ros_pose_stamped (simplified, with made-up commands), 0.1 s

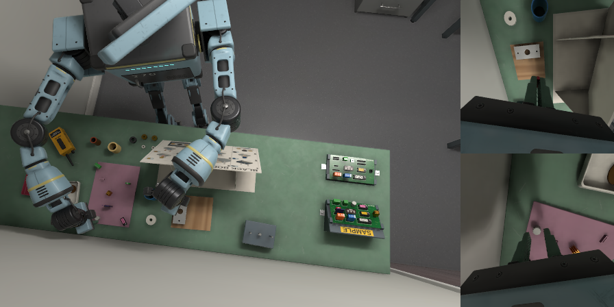R 617 -353 51, -1 0 -100, -97 -26 1, 27. L 605 41 235, 0 -1 -100, -86 52 0, 5. Base. Camera 708 209 1302, -22 3 -97, 13 99 0
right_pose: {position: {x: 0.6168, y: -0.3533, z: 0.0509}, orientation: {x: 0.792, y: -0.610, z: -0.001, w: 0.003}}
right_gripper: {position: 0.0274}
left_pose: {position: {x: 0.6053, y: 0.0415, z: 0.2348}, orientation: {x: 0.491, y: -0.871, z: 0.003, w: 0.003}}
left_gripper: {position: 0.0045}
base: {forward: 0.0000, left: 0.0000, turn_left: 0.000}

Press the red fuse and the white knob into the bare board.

right_pose: {position: {x: 0.6169, y: -0.3528, z: 0.0348}, orientation: {x: 0.792, y: -0.610, z: -0.001, w: 0.003}}
left_pose: {position: {x: 0.6055, y: 0.0415, z: 0.2347}, orientation: {x: 0.491, y: -0.871, z: 0.003, w: 0.003}}
left_gripper: {position: 0.0004}
